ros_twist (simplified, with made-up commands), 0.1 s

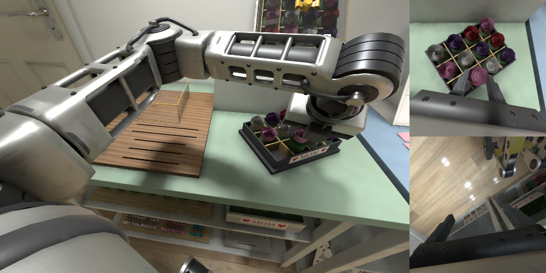R 221 -360 93, 0 0 -100, 0 100 0, 110. L 475 5 87, 50 6 -87, 12 -99 0, 39. Base. Head 32 42. Camera 111 44 343, 62 39 -68, 53 -85 0

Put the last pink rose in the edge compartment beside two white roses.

right_twist: {linear: {x: 0.000, y: 0.000, z: 0.000}, angular: {x: 0.00, y: 0.00, z: 0.00}}
right_gripper: {position: 0.110}
left_twist: {linear: {x: 0.001, y: 0.002, z: -0.058}, angular: {x: 0.00, y: 0.00, z: 0.00}}
left_gripper: {position: 0.029}
cmd_vel: {linear: {x: 0.000, y: 0.000}, angular: {z: 0.00}}
head: {pan: 0.00, tilt: 0.00}
